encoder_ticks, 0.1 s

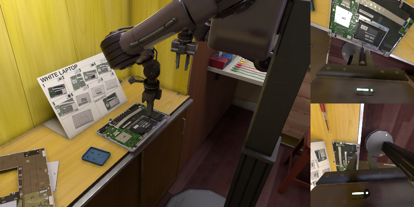R joints -21 5 -12 132 -1 -110 94, 322 -172 1047, 0 -1 -100, -99 -16 0, 32. L joints 54 18 -96 83 -67 -32 -14, 367 27 886, 0 0 -100, 27 -96 0, 15. Torso joints 936. Base. Camera -99 800 1501, 42 -73 -54, -85 -52 5
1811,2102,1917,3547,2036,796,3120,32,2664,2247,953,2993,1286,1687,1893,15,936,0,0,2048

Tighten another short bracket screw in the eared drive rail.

1811,2102,1917,3547,2036,796,3121,32,2653,2243,977,2992,1267,1674,1977,0,936,0,0,2048
